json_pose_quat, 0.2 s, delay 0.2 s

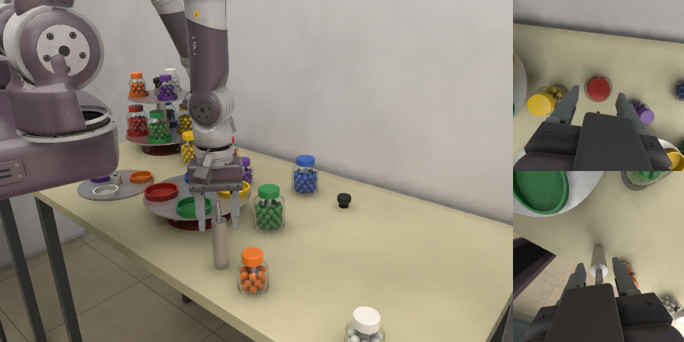R 291 -183 99, 0 0 -100, 85 -52 0, 51. L 560 262 131, 35 5 -93, 15 -99 0, 70. Base. Camera -46 -817 493, 52 77 -38, 83 -56 -2
{"right": {"position": [0.291, -0.183, 0.099], "rotation": [0.000, 0.873, 0.488, -0.001], "gripper": 0.051}, "left": {"position": [0.560, 0.262, 0.131], "rotation": [0.014, -0.981, -0.072, -0.180], "gripper": 0.070}, "base": [0.000, 0.000, 0.000]}

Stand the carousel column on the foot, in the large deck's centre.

{"right": {"position": [0.290, -0.184, 0.082], "rotation": [0.001, 0.873, 0.488, 0.001]}}
